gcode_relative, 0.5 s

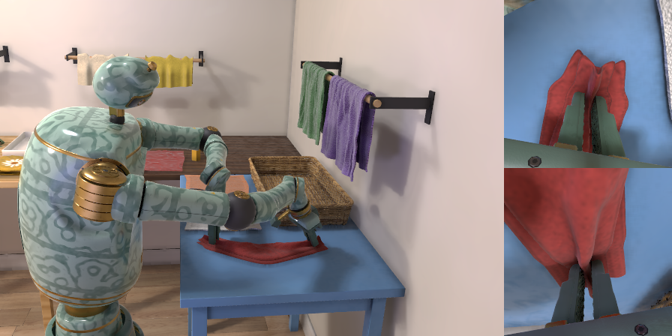R 674 56 19, 41 16 -90, -34 94 1, 10. L 370 94 17, -1 0 -100, 59 81 0, 10. Base. Camera 261 -1232 715, 15 93 -33, 99 -15 4

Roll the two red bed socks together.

T1 G91 G1 X-0.1 Y-0.6 Z0.1 A0.0 B0.0 C0.0 S28.4
T2 G91 G1 X0.4 Y0.1 Z-0.1 A0.0 B0.0 C0.0 S28.5
